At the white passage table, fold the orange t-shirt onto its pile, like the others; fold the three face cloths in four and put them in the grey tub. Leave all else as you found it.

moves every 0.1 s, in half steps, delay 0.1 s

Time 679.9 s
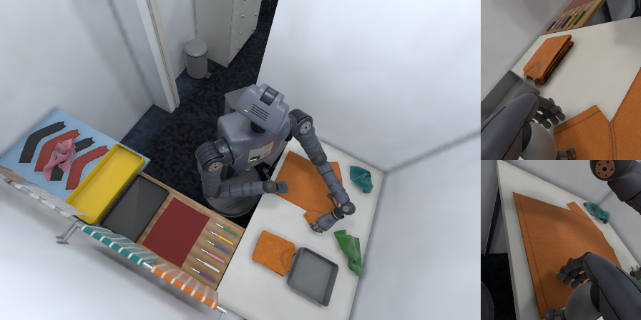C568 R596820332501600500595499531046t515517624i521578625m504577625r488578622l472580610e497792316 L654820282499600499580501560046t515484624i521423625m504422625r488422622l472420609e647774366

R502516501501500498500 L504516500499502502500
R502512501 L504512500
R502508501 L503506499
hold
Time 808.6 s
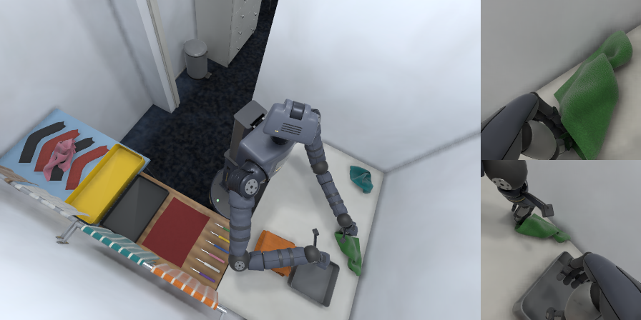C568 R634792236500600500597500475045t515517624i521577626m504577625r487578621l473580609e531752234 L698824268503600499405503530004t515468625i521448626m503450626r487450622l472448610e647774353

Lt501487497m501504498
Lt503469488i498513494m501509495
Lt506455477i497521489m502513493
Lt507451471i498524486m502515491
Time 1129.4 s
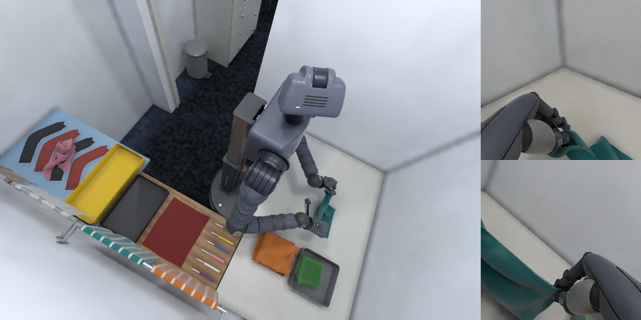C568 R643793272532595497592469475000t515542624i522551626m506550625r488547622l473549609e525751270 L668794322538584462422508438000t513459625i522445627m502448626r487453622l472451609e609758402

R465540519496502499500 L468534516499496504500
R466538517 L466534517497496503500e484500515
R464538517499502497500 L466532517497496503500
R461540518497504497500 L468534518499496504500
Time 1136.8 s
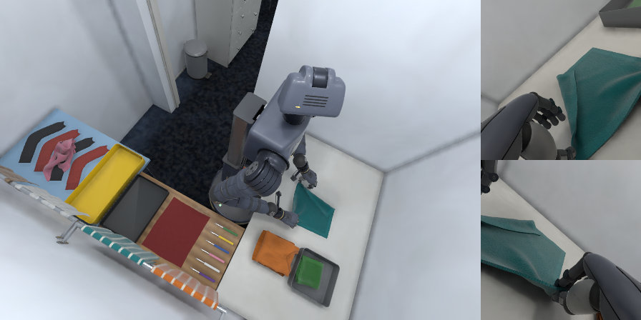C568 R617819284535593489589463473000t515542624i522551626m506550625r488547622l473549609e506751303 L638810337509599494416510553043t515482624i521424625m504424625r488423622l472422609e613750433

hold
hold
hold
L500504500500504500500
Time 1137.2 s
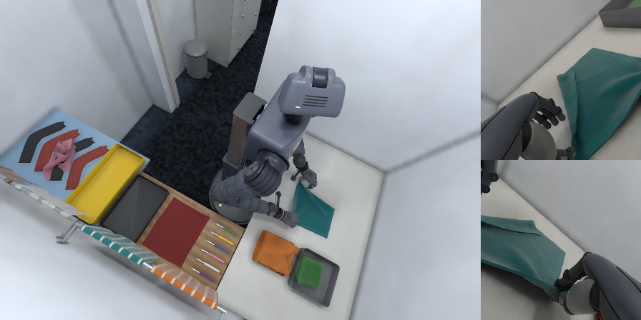C568 R617819284535593489589463473000t515542624i522551626m506550625r488547622l473549609e506751303 L638810337509599494416511553043t515482624i521424625m504424625r488423622l472422609e606751433

L496508499500508500500
L494510498500512500500
L492512497500516500500
L491516497500522500500
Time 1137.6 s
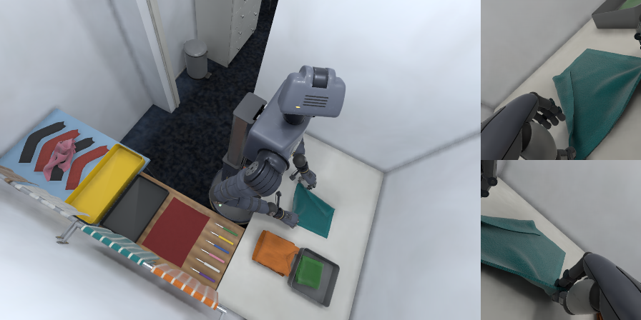C568 R617819284535593489589463473000t515542624i522551626m506550625r488547622l473549609e506751303 L638812337508599494420511559043t515482624i521424625m504424625r488423622l472422609e607750434

L491520497502524501500
L491520495499524502500
L491520497499524502500
L491518497500522500500
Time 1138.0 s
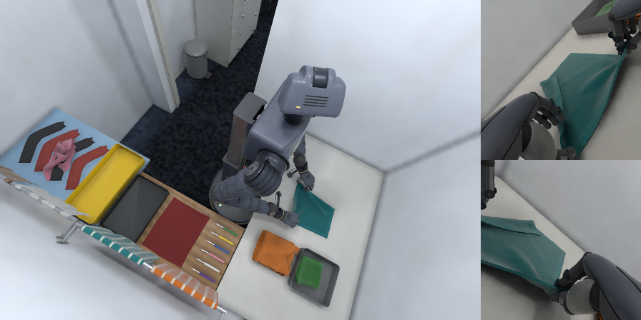C568 R617819284535593489589463473000t515542624i522551626m506550625r488547622l473549609e506751303 L636816336507599493432510572043t515482624i521424625m504424625r488423622l472422609e612749435

L492514497500520500500
L494512498500514500500
L496508499500510500500
hold
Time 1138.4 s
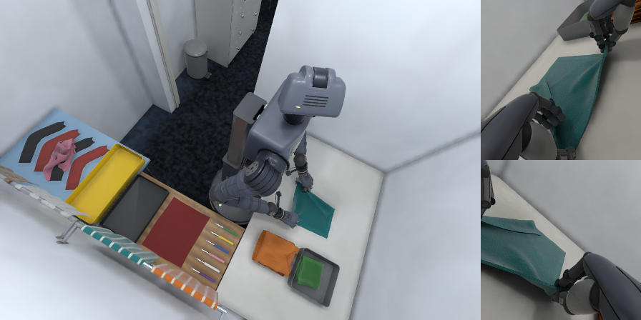C568 R617819284535593489589463473000t515542624i522551626m506550625r488547622l473549609e506751303 L634820335506600492442510581043t515482624i521424625m504424625r488423622l472422609e617748436

hold
L500500500
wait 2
L500504500
L500506500
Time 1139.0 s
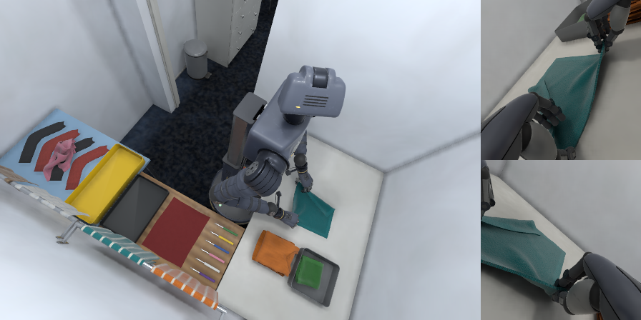C568 R617819284535593489589463473000t515542624i522551626m506550625r488547622l473549609e506751303 L634820335506600492443510581043t515482624i521424625m504424625r488423622l472422609e617748436

L501510503500498500500
L503514503500496500500
L501516503
L501516503500496500500
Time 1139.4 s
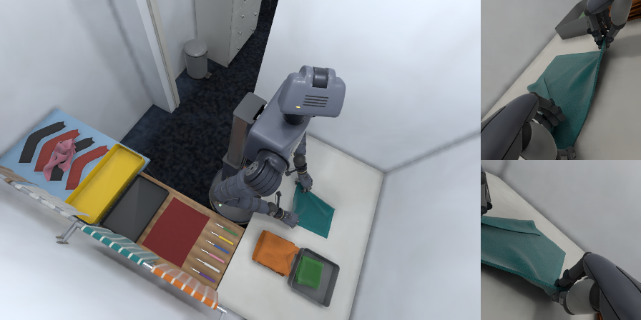C568 R617819284535593489589463473000t515542624i522551626m506550625r488547622l473549609e506751303 L634822336506600492441510580043t515482624i521424625m504424625r488423622l472422609e616748435

L503512503
L501508503
hold
hold
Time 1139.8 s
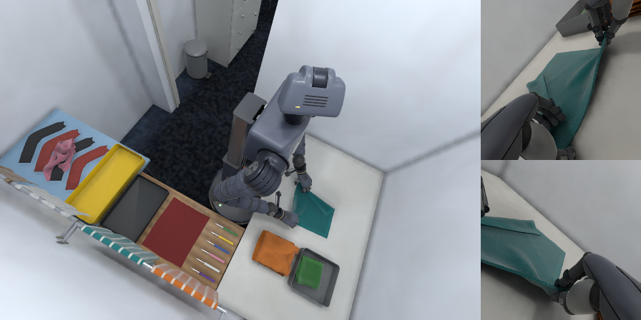C568 R617819284535593489589463473000t515542624i522551626m506550625r488547622l473549609e506751303 L634824336506600492440510580043t515482624i521424625m504424625r488423622l472422609e615749434

hold
L504504500t500496500i500505500m500504500r500505500l500506500
L505504498498500499500
L505504498i500505500m500504500r500505500l500506500
L503506497499500497500t500495500i500505500m500504500r500505500l500506500
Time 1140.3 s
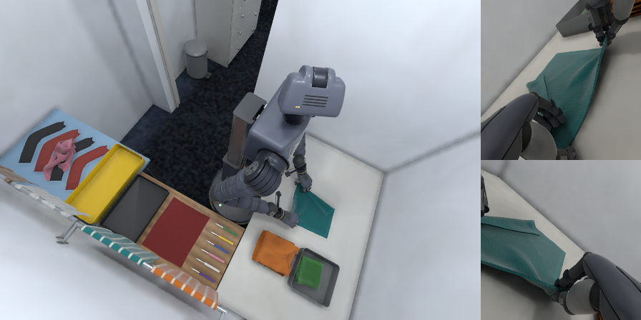C568 R617819284535593489589463473000t515542624i522551626m506550625r488547622l473549609e506751303 L635824336505600492440510579039t515482624i521429625m504427625r488428622l472427609e615749434

L504506495497500497500i500505500m500504500r500505500l500505500
L506506496497500497500t500495500i500505500m500504500r500505500l500505500
L506506496497500497500t500494500i500505500m500504500r500505500l500505500
L506506496497500497500i500505500m500504500r500505500l500505500
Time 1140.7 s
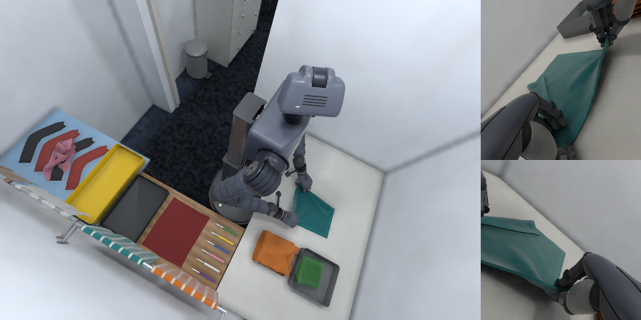C568 R617819284535593489589463473000t515542624i522551626m506550625r488547622l473549609e506751303 L635824335507599490440512579032t515481625i521435625m504432625r488434622l472434609e615749434

L505506498495500496500t500493500i500505500m500504500r500505500l501505500
L505508498495500496500t500493500i500505500m500504500r500505500l501505500
L504508495495500496500t500493500i500505500m500504501r500505500l500505500
L506508496494500493500t500492500i500505500m500504501r500506500l500504500
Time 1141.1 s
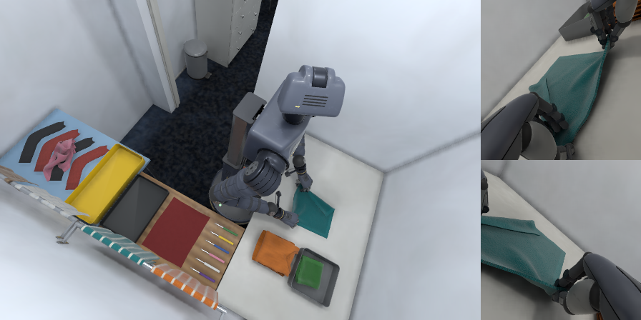C568 R617819284535593489589463473000t515542624i522551626m506550625r488547622l473549609e506751303 L636824334508599488441515579022t515477625i521441626m504437625r488440622l473440609e614749434

L506508496494500493500t500492500i500506500m500505500r500506500l500504500
L505510498494498493500t500491500i500506500m500506500r500506500l500505500
L506510496492498493500t500491499i500506499m500506499r500506500l500505500
L505510498490500492500t500491499i500506498m500506499r500506499l500505500
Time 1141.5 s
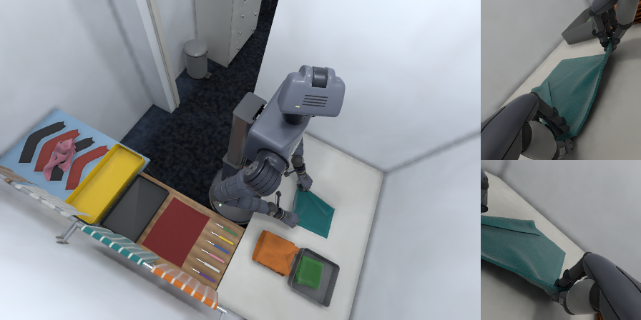C568 R617819284535593489589463473000t515542624i522551626m506550625r488547622l473549609e506751303 L636824333512598484441521578009t515469625i521448626m504444626r488447622l472446609e611750434

L505508498t500492500i500505499m500506500r500505499l500504500
L504508500m500505500
Lt500498499i499501500m500506500
Lt501485495i499508497m500505497
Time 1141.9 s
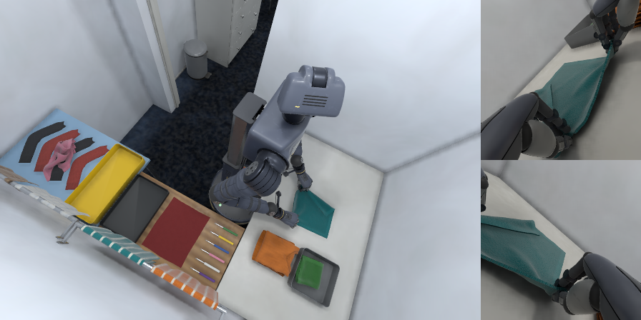C568 R617819284535593489589463473000t515542624i522551626m506550625r488547622l473549609e506751303 L637824332515597480442525577002t515465626i522448626m504448626r487452622l472451609e608750434

Lt503468486i498518492m501509494r500501500
Lt506454475i497525487m501513492
Lt507451471i497528485m502514492
hold
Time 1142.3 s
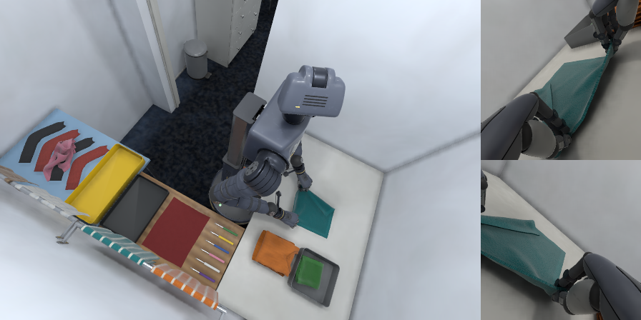C568 R617819284535593489589463473000t515542624i522551626m506550625r488547622l473549609e506751303 L637824333515597480442525577000t516463625i521448626m506449626r487452622l472451609e607750434

hold
Lt507453470i496530484m503515492
hold
hold
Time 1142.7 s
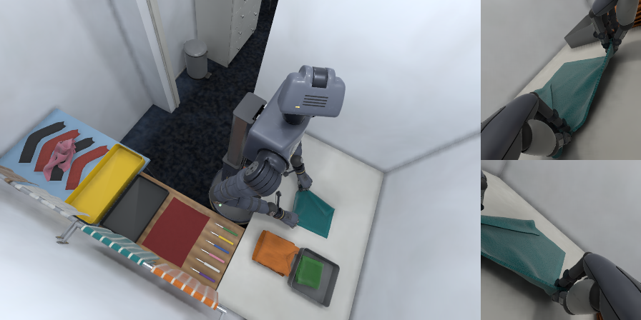C568 R617819284535593489589463473000t515542624i522551626m506550625r488547622l473549609e506751303 L637824333515597480442525577000t516461625i522447626m503451626r487453622l472451609e607750434

hold
L500500500500498500500
L500494500500496500500
L503486499499494502500e506498502
L503478499499492502500
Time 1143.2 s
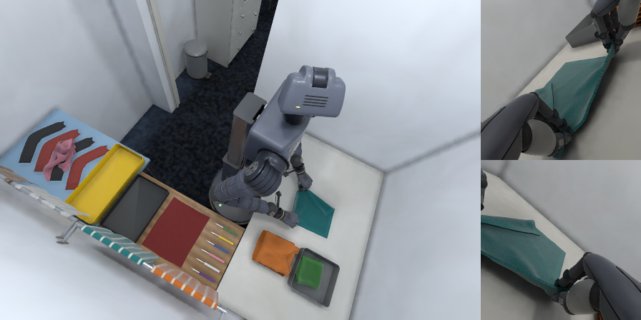C568 R617819284535593489589463473000t515542624i522551626m506550625r488547622l473549609e506751303 L637824333516597480441525576000t516461625i522447626m504451626r487453622l472451609e606750434

L504470501502490501500
L501468503502490501500
L502470501500490500500t507457472
L502474501500492500500
